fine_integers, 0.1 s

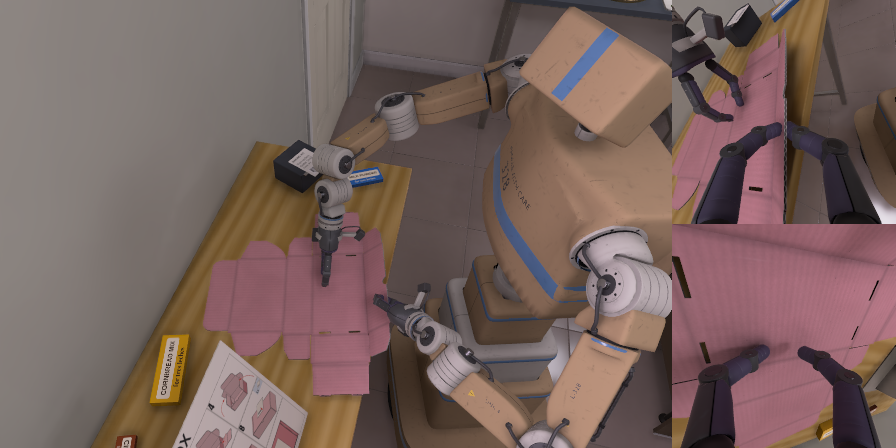R 491 -30 28, 11 37 -92, 0 93 37, 32, tips 0 -25 145, 0 24 146. L 351 56 47, 33 -77 -56, -87 0 -50, 0, tips 0 5 144, 0 -8 144. Base. Camera 505 668 1067, -4 -64 -77, -100 5 1
49127,-3014,2840,312,29752,5705,3200,0,-2474,14527,0,2386,14640,35066,5584,4733,15858,-20276,13288,0,0,507,14436,0,-798,14449,0,0,0

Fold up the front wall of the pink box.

48805,-3118,2141,333,29829,5758,4537,0,-3837,14795,0,2441,14705,37513,5599,5810,16636,-18620,10464,0,0,-2227,12486,0,3002,11549,7,13,3
